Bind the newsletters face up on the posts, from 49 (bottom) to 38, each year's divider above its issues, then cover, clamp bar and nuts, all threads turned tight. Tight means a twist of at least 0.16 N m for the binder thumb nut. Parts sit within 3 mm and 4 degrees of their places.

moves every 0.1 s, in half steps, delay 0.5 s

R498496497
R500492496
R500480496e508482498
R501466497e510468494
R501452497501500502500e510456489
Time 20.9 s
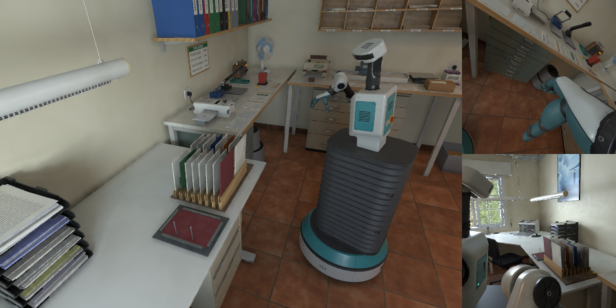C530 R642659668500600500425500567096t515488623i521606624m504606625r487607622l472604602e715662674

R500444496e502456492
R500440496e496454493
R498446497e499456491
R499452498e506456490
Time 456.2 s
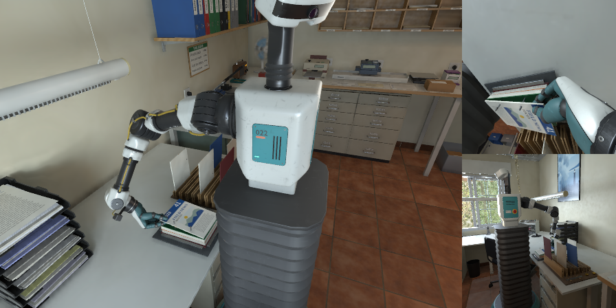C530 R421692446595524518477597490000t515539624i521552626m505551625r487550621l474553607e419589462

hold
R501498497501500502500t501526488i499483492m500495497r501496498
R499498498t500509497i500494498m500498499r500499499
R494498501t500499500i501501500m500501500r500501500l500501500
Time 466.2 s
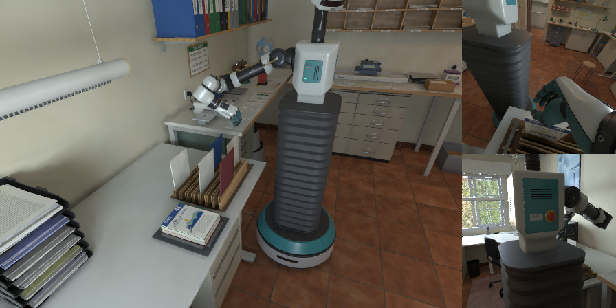C530 R498626555526587541590494456013t515533624i521561626m504561625r487562621l472563609e485597617

hold
R502498499
R502508499499500498500
R501520502498502497500
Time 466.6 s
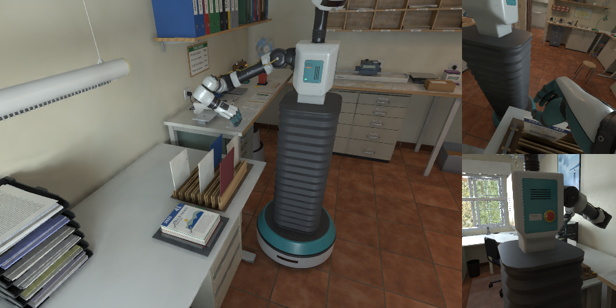C530 R497627554526587541590494456013t515533624i521561626m504561625r487562621l472563609e485597617

R502540503497504495500
R500556504498504492500
R499566505498504492500
R499566505496504493500
R500558504
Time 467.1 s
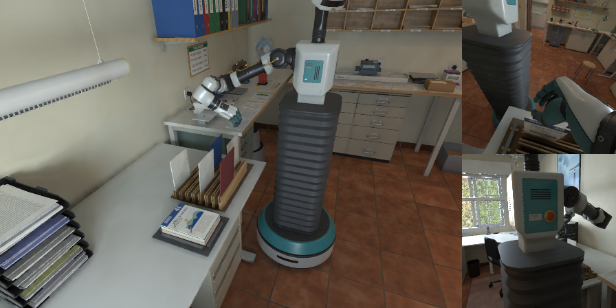C530 R497628554527587541590493456013t515533624i521561626m504561625r487562621l472563609e485597617

R501546502
R501532502
R500524500
R498514501
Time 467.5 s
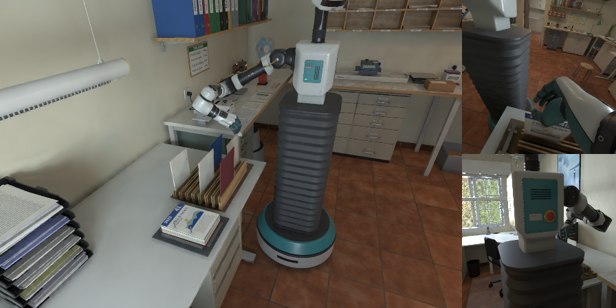C530 R497639555532586539588488454013t515533624i521561626m504561625r487562621l472563609e488601618

R500508500
hold
hold
hold
